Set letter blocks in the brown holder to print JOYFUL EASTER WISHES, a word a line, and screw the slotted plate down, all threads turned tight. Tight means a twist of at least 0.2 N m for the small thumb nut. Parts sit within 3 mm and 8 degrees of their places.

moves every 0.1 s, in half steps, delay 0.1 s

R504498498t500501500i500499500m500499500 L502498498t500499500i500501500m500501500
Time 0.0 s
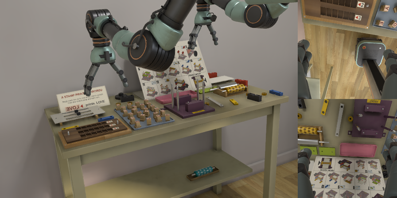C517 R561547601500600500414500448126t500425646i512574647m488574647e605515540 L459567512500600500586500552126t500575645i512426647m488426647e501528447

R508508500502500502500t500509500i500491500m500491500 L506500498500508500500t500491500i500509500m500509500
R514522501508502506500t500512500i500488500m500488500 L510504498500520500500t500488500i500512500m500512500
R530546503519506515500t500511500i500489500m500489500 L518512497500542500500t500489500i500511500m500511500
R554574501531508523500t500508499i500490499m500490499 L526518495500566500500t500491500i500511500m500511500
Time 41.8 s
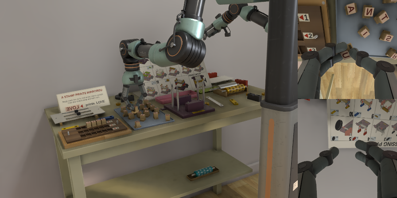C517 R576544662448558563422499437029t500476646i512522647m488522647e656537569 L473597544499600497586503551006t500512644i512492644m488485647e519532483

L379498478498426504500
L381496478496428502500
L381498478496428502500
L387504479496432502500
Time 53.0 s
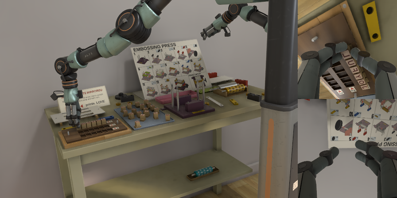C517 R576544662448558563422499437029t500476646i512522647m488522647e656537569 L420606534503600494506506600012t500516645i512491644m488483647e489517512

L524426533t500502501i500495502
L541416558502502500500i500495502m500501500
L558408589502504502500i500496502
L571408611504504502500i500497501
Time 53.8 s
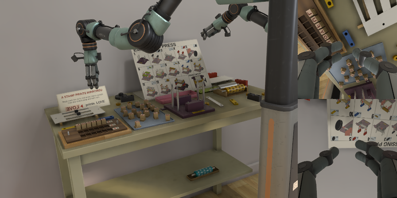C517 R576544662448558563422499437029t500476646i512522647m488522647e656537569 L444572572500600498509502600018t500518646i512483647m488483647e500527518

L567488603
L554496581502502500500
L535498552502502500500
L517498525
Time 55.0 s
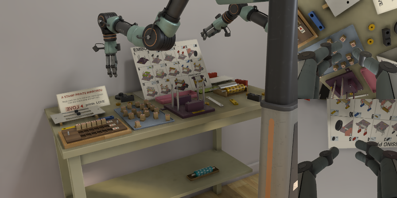C517 R576545661448558562423499436029t500476646i512522647m488522647e658537568 L456572589501600500510500599018t500518646i512483647m488483647e510529532

B460491519
B454490521
B456491520
B468493515
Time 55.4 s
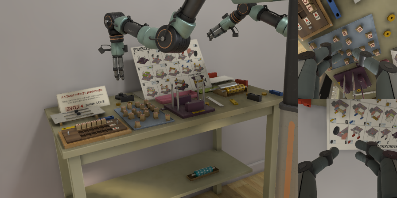C517 R586544646444557560427499432029t500476646i512522647m488522647e671537559 L470570567500600500504500600018t500518646i512483647m488483647e526529514

B486497507
hold
hold
hold
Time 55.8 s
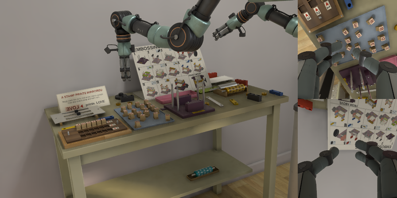C517 R585545646443558559428499431029t500476646i512522647m488522647e672538559 L471571565500600500503500600018t500518646i512483647m488483647e528528513

hold
hold
hold
hold
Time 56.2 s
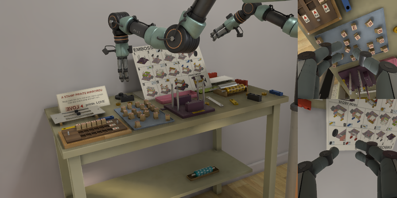C517 R587544644443557559428499431029t500476646i512522647m488522647e673537558 L472570564500600500503500600018t500518646i512483647m488483647e528529512

hold
hold
hold
R504504496e502508500 L504504496e500508498
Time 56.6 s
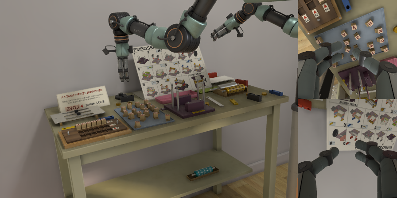C517 R585545646443558559428499431029t500476646i512522647m488522647e673537559 L471571565500600500503500600018t500518646i512483647m488483647e528529512

R508518494e500522500 L506518494e500522498
R506534496e500536500 L506534496e500536500
R502548500e500542500 L502546500e500542502
R500554502e500542498 L500554502e502544502
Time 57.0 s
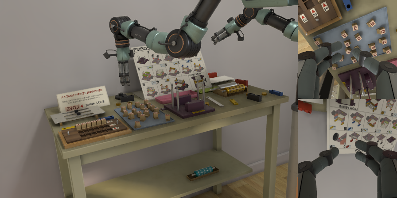C517 R586552645443558559428499431029t500476646i512522647m488522647e673544558 L471579565500600500503500600018t500518646i512483647m488483647e529536512

R500544500e500540498 L500544500e500540500
R502536498e498540500 L502536498e500540500
R504536498e498542502 L502536498e500540500
R504538498e498544502 L502538498e498542502
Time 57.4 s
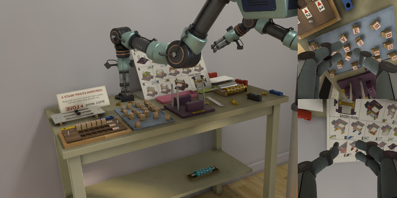C517 R586562645443558559427499431029t500476646i512522647m488522647e674553558 L471588565500600500503500600018t500518646i512483647m488483647e529545512

R502536498e496544502 L502534500e498540502
R500530500e494546504 L502528500e496540502
R500514500e496528506 L502514500e498524502
hold
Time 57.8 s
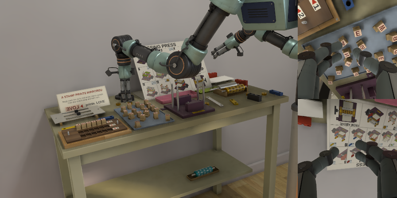C517 R586568645443558559428499431029t500476646i512522647m488522647e673561559 L471594565500600500503500600018t500518646i512483647m488483647e528552512

hold
hold
hold
L509500516500502500500
